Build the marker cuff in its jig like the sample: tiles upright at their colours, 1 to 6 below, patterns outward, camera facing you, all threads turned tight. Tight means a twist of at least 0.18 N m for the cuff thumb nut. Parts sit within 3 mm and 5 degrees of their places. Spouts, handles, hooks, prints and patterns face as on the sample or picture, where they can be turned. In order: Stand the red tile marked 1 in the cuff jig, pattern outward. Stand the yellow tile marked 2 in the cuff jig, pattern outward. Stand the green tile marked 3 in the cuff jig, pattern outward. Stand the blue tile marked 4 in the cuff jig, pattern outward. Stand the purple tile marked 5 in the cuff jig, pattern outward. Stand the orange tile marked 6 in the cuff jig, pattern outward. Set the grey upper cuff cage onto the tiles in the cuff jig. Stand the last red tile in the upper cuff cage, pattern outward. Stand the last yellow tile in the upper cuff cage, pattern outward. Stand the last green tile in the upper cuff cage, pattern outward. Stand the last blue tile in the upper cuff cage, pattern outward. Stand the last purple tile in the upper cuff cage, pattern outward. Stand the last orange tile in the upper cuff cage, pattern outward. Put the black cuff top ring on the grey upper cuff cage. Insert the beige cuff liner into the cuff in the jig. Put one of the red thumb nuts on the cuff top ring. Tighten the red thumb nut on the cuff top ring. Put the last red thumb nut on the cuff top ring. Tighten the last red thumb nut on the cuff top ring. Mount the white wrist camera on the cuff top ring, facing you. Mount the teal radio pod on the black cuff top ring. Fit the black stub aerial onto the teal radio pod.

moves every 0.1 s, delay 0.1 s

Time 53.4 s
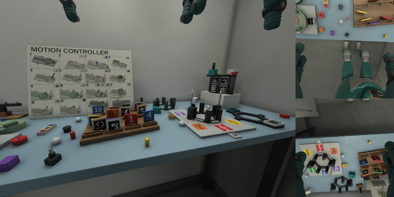C512 R535476294501600500403501477126t500425646i512574647m488574647e608432295 L449471297501600500597500524126t500575645i512426647m488426647e390426254 E488513

hold
R500501500 L500501500
Re501497499 Le500497500
Re501494499 L500501500e500494499
Re501491498 Le500491498
R500502500e502488497 L500502500e500489498
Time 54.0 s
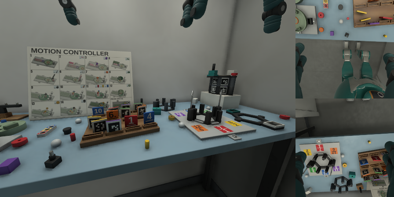C513 R534480293501600500402501479126t500425646i512574647m488574647e607434292 L448474296501600500598499522126t500575645i512426647m488426647e388428254 E488513

Re502485496 Le500486497
Re502483496 L500502500e500484496
R499502501499500500500e501483496 Le501483496
R499501501e501482495 Le502482496
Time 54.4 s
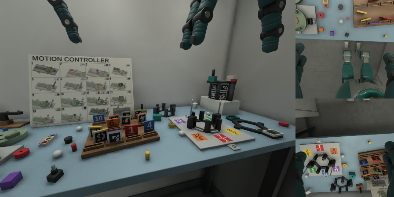C514 R529487295501600500402501480126t500425646i512574647m488574647e603435292 L443482299500600500598500522126t500575645i512426647m488426647e383429256 E488513

R500501500e501481494 Le503482495
Re500480492 Le504480495
R500500499e500482493 L500501500e505483494
Re499485493 L500500500e505486495
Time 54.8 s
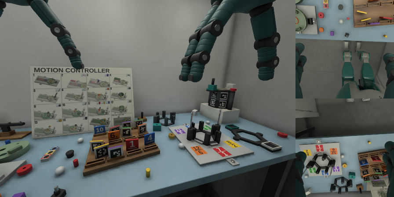C513 R531496294501600499402501480126t500425646i512574647m488574647e605435289 L445491299500600500598500521126t500575645i512426647m488426647e386430254 E488513

Re499487493 Le505487494
R500500500e499490494 L500499500e505490495
R500498500e500493495 Le503493496
Re499497498 L500500500
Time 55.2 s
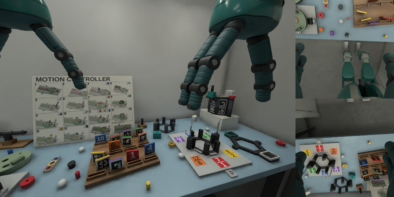C513 R538512289501600499402501480126t500425646i512574647m488574647e611446281 L452507294500600500598500521126t500575645i512426647m488426647e395441246 E488513

R500500500
R500499500501500501500
hold
R500498500
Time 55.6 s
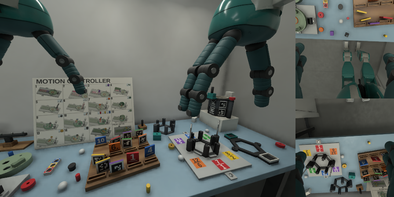C513 R533512291501600499402501479126t500425646i512574647m488574647e607444282 L447506295501600499598500522126t500575645i512426647m488426647e392439246 E488513

hold
E491502
E467509
E436517
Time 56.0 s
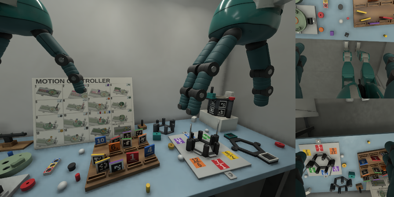C513 R533511291500600500402500479126t500425646i512574647m488574647e607444282 L447506295500600500597500522126t500575645i512426647m488426647e391439246 E487513

E410524
E403526
E417522
E448514
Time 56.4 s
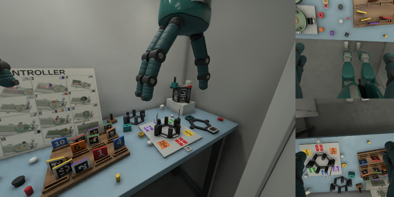C517 R517508299500600500411500454126t500425646i512574647m488574647e590440310 L433502280500600500588500547126t500575645i512426647m488426647e392435218 E468518

hold
hold
hold
hold
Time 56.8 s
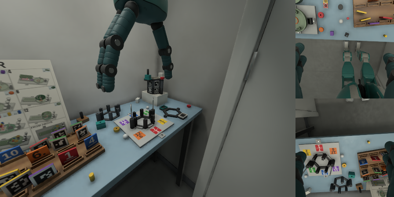C522 R499508298500600500424500435126t500425646i512574647m488574647e568441326 L421503261501600500575500566126t500575645i512426647m488426647e395436192 E458521

hold
hold
L500490500
L500480500
L500476500
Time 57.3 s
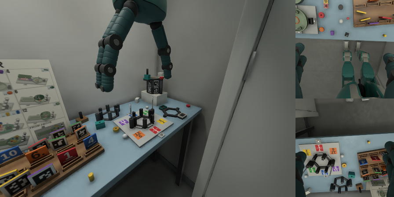C522 R498508298500600500424500435126t500425646i512574647m488574647e567441326 L421500261500600500575500566126t500575645i512426647m488426647e396435192 E458521

L500480500
L500488500
L500496500
hold
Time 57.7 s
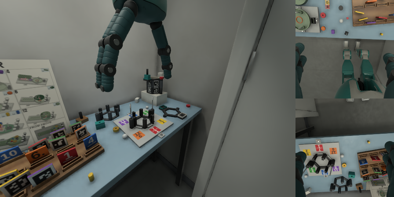C522 R499508298500600500424500435126t500425646i512574647m488574647e567441326 L421493261501600500575499566126t500575645i512426647m488426647e397433191 E458521

hold
B501502500
B505506500
B510513501
B515520501
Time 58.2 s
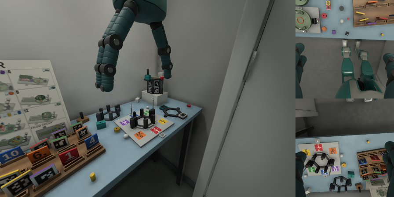C522 R498508298500600500424500435126t500425646i512574647m488574647e567441326 L421492261500600500575500566126t500575645i512426647m488426647e396433191 E458521

B519525501
B522529501
B524532502
B525533502
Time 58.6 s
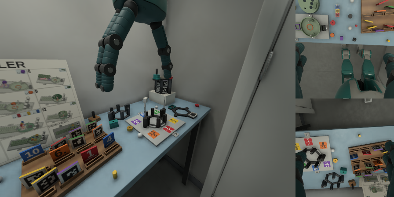C521 R494508299500600500425500434126t500425646i512574647m488574647e565441328 L418493260500600500574500567126t500575645i512426647m488426647e397433190 E458521

B524533502
B523531502
B521527501
B517522501
